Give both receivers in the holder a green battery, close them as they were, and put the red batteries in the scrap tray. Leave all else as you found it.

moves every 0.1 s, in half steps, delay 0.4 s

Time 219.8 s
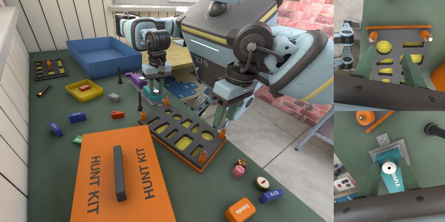C538 R494590400500600500410500456031e452536465 L544570335500600500417500444045e613538310

R500500500500568500500e499494502
R500500500500596500500
R500500500500606500500
R500500500500608500500e499494502
R500500500500606500500
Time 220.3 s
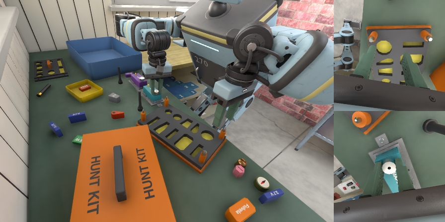C538 R494590400500600500402500479022e452536465 L544570335500600500417500444045e613538310

R500500500500606500500
R498500499500608500500e499494502
R498500499500608500500
R498500499499606502500
R500500500499606502500e499492502
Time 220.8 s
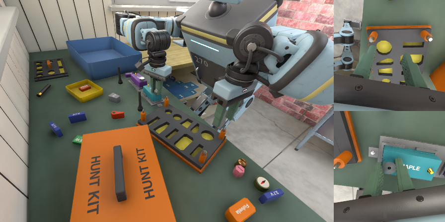C538 R494590400500600500430500571022e452535465 L544570335500600500417500444045e613538310

R498500499500608500500
R498500499500608500500
R500500500499606502500e503488499
R500500500499606502500
R500500500500606500500
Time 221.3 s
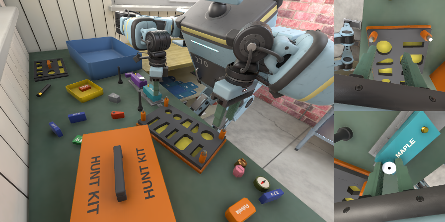C538 R494590400501600501524499597022e452534465 L544570335500600500417500444045e613538310

R497502501500608500500e500494500
R500500500500608500500
R499500502502606501500
R500500500500606500500e503488497
R500500500500608500500
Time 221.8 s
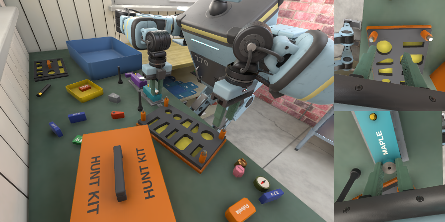C538 R494590400500600500595500530022e452532465 L544570335500600500417500444045e613537310

R500500500500608500500
R499500502502598501500
R500500500502584501500e500492500
R500500500500570500500
R502500501500556500500
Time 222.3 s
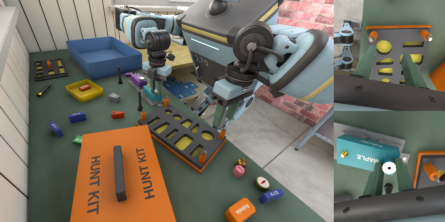C538 R494590400500600500575500434022e453530465 L544570335500600500417500444045e613537310

R502500501500538500500
R500500500500518500500
hold
hold
R500500500500540500500e503488497
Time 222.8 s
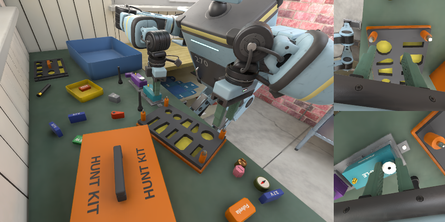C538 R494590400500600500525500403022e453529465 L544570335500600500417500444045e613537310

R502500501500578500500
R502500501500592500500
R500500500500586500500
R498500499500554500500
hold
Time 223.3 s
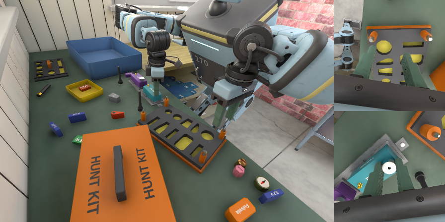C538 R494590400500600500495500400022e453527465 L544570335500600500417500444045e613537310

hold
hold
R500500500500502500516
hold
hold
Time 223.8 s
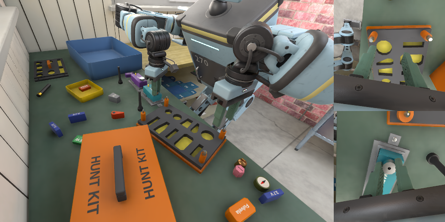C538 R494590400501600501456501410020e453527465 L544570335500600500417500444045e613537310

hold
R500492500
R500480500e502480501 Le498500499
R493468510500504500500
R483462528500510500500
R472468544500518500500
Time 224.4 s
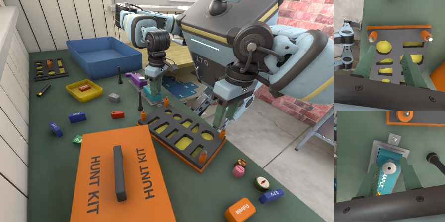C538 R494590400501600501455501411036e453527465 L544570335500600500417500444045e613537310

R460486561500526500500
R454496569500532500500
R452500573500534500500
R454502569500530500500e489502583
R456504564502526501500e495498581 Le497504501
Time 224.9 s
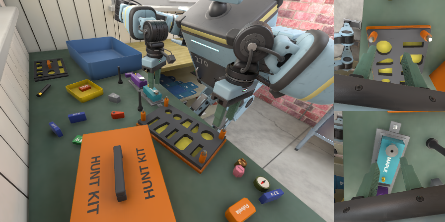C538 R489582407500600500446500416036e450522476 L544570335500600500417500444045e613537310

R466508551502520501500
R479510532501510498500
R489508515
R497506507
hold
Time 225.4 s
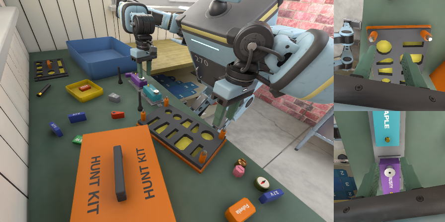C538 R477583426500600500425500434036e447523498 L544570335500600500417500444045e613538310

hold
hold
R501510498
R501520498
R500524500
R500522500
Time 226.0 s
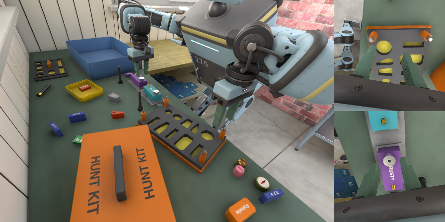C538 R475584429501600500423501436036e447524501 L544570335500600500417500444045e613538310

R500516500
R500510500
hold
hold
hold
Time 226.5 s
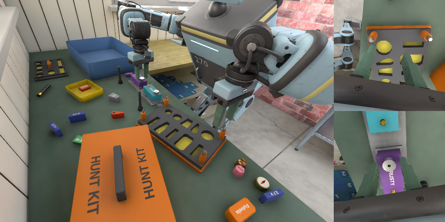C538 R475589429501600500423501436036e447527501 L544570335500600500417500444045e613538310

R500500500501500503464
hold
R500500500500500500500
hold
hold
hold
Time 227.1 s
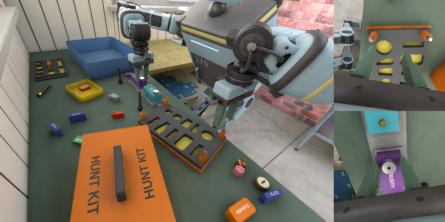C538 R475590429500600501423500436028e447527500 L544570335500600500417500444045e613538310

R500500500500478500500
R500500500500436500500
R500500500500406500500e500500500
R500500500500398500500
R499500497500398500500
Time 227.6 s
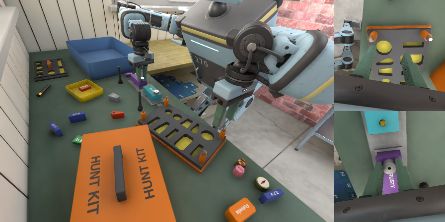C538 R475590429500600501427501431022e447527500 L544570335500600500417500444045e613538310

R500500500500398500500
R500500500500398500500e499502502
R500500500500398500500
R500500500500398500500
R500500500500398500500e500502500
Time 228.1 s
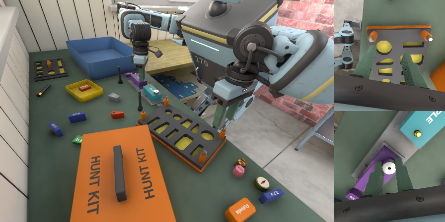C538 R475590429500600500512500401021e446529500 L544570335500600500417500444045e613537310

R500500500500396500500
R500500500500396500500
R500500500500398500500e499504502
R500500500500398500500
R500500500500398500500
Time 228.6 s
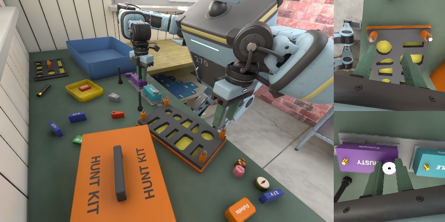C538 R475590429500600500589500455021e446530501 L544570335500600500417500444045e613537310

R500500500500398500500e500502500
R500500500500398500500
R500500500500398500500
R500500500500398500500e500502500
R500500500500396500500 Le496504500
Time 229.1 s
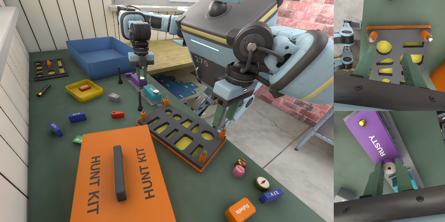C538 R475590429501600500588499548021e446531501 L544570335500600500417500444045e613537310

R500500500500396500500
R500500500500398500500e500504496
R500500500500398500500
R500500500500398500500e500498500
R500500500500398500500
